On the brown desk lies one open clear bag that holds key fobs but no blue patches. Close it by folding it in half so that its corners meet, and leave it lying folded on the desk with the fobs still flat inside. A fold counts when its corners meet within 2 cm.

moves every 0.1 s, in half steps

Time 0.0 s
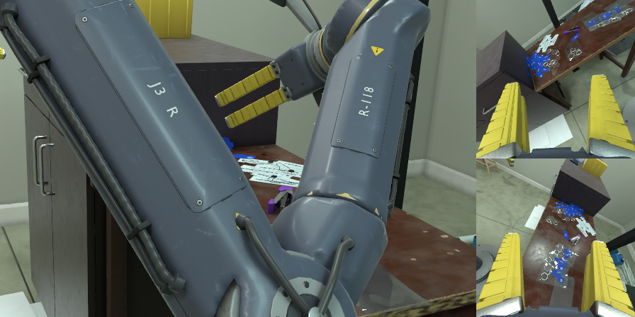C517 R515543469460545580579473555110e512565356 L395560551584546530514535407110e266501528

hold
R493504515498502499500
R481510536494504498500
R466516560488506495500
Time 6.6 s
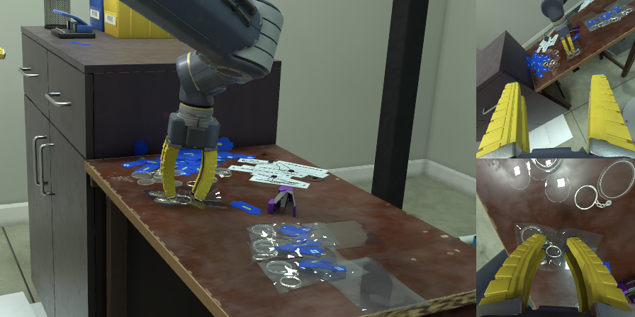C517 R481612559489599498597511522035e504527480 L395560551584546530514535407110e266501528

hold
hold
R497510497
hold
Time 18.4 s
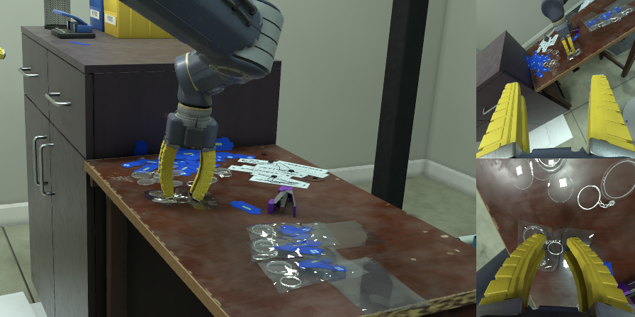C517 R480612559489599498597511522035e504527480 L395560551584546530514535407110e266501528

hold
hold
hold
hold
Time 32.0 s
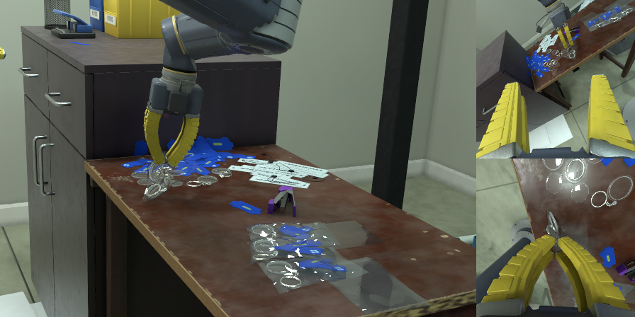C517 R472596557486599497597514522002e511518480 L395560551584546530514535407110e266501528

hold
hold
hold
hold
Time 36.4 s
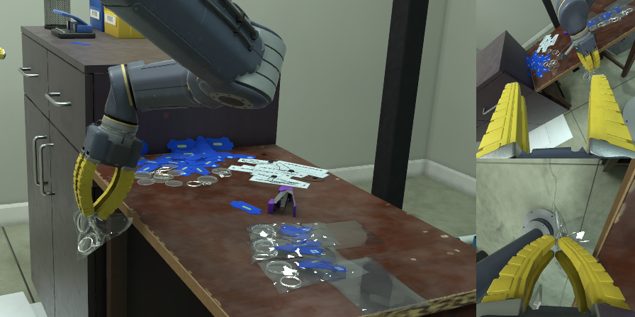C517 R442615534473595486585531543002e505535474 L395560551584546530514535407110e266501528

hold
hold
hold
R507508504
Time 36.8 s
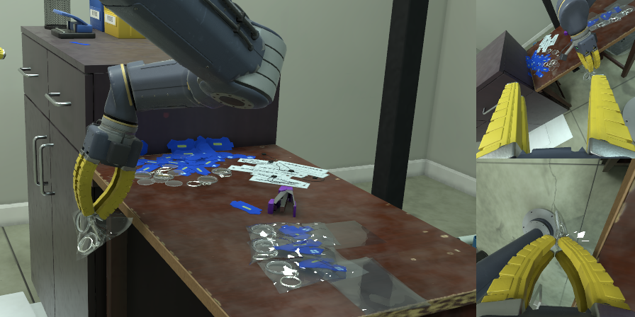C517 R442615534473595486585531543002e506535474 L395560551584546530514535407110e266501528

R513514506502502501500
R521510509
R527502515
R532492518
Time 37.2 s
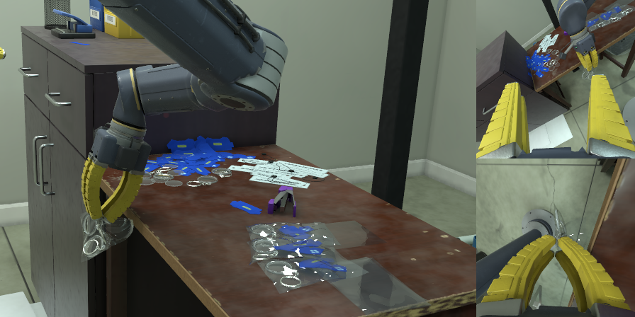C517 R446616536472595487585531542002e506536473 L395560551584546530514535407110e266501528

R531486516
R530480514
R525480513
R527482515
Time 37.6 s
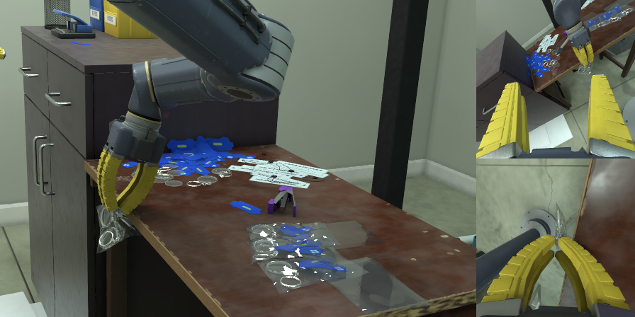C517 R452613539472595487585531542002e508532474 L395560551584546530514535407110e266501528

R531488516
R536496517
R539500519
R540500520
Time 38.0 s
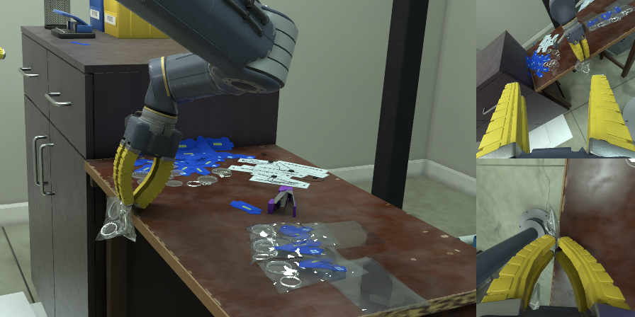C517 R459612543472595487585531542002e509530475 L395560551584546530514535407110e266501528

R542500522
R542500522
R543502520
R543502520501498498500
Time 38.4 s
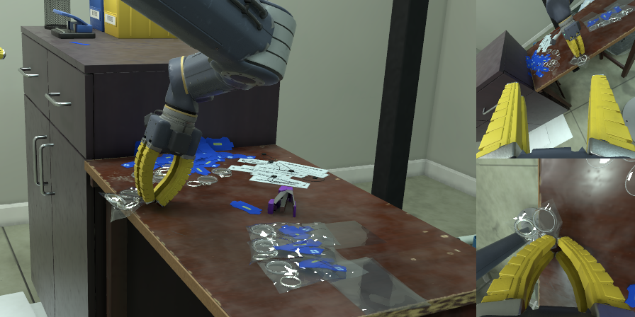C517 R468611547472595487585531542002e508528477 L395560551584546530514535407110e266501528

R543500520501496498500
R538500523500492500500
R532500524500492500500
R525500520500492500500
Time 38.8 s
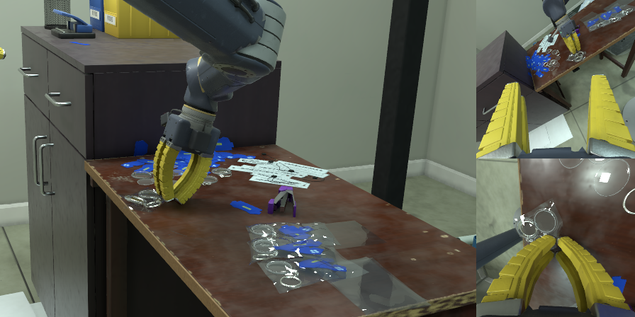C517 R476612552472595485583531546002e505526480 L395560551584546530514535407110e266501528

R520498514
R509500508500498497500
hold
hold
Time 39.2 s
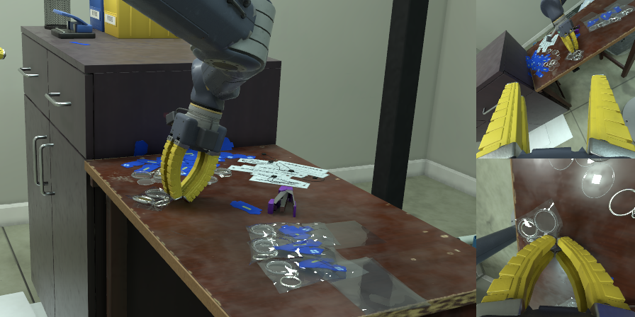C517 R479612554474595485582531548002e502525483 L395560551584546530514535407110e266501528

hold
hold
R505500504500490500500
R509502508500480500500
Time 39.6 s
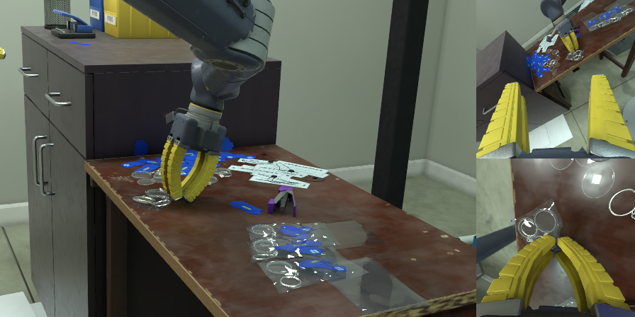C517 R479612554474595484581530550002e501525483 L395560551584546530514535407110e266501528

R510502513500472500500
R511500515500468500500
R509498518500468500500
R506500515500474500500
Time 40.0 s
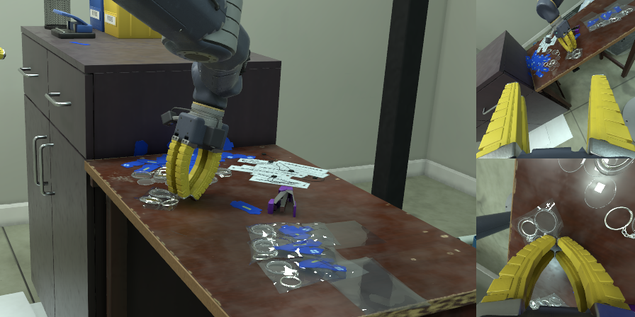C517 R481612557477595479568531566002e489523490 L395560551584546530514535407110e266501528

R502500510498480499500e386500538
Re411502525
R496498502e457500511
R503500500e485500503
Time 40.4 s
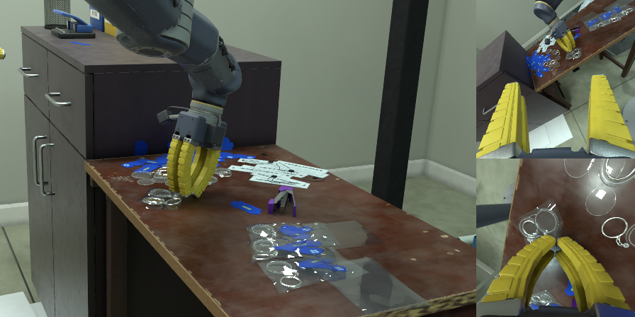C517 R482612558479595477562531572002e474523495 L395560551584546530514535407110e266501528

Re490500502
hold
hold
hold
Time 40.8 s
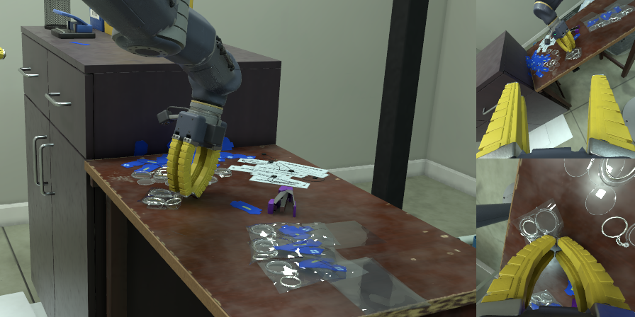C517 R481612558480595477562531572002e472523495 L395560551584546530514535407110e266501528

R501500506504492498500e549498488
R501500508508484494500
R505498509509482492500
R500498513511476493500
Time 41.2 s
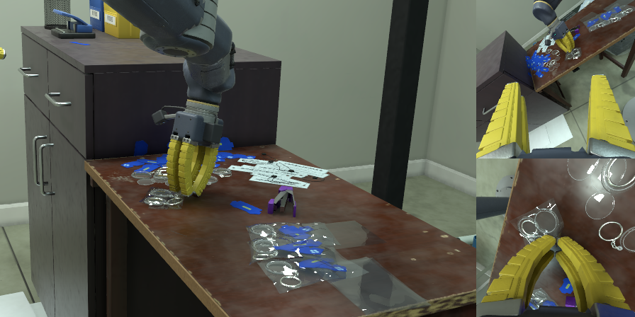C517 R482611560486597479556525579002e483522492 L395560551584546530514535407110e266501528

R496498517514468493500
R496500517514464493500
R496498517512464495500
R493498518513466497500
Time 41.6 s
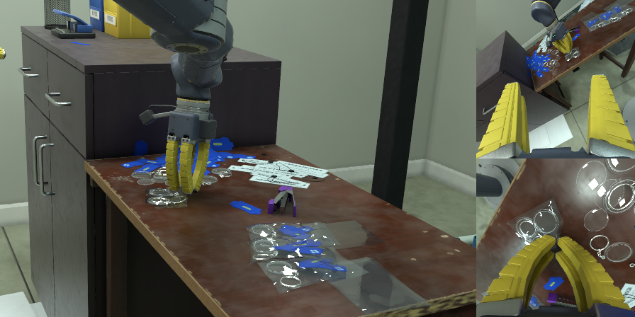C517 R481611563494599485539517591002e487521492 L395560551584546530514535407110e266501528

R494498516511468496500
R495500512507476498500
R495500509503484500500
R499500504500492500500
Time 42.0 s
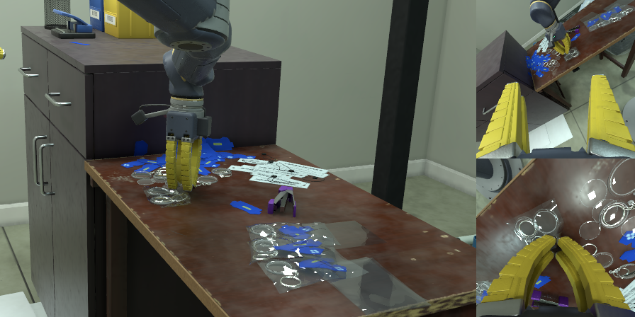C517 R480611566498599490519510598002e487520492 L395560551584546530514535407110e266501528

hold
hold
hold
R501500498500500500511
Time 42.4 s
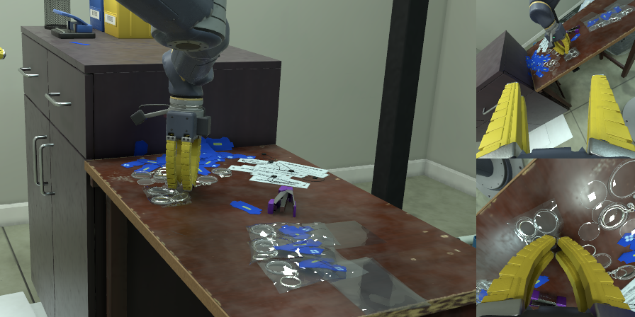C517 R480611566498599490518510598002e486520492 L395560551584546530514535407110e266501528

hold
R500500500
hold
hold
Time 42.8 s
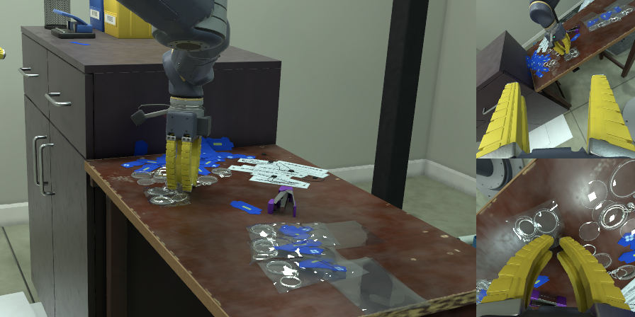C517 R480611566498599490518510598014e486520492 L395560551584546530514535407110e266501528

hold
R500500500500500500503
R500498503
R502496507499500502513
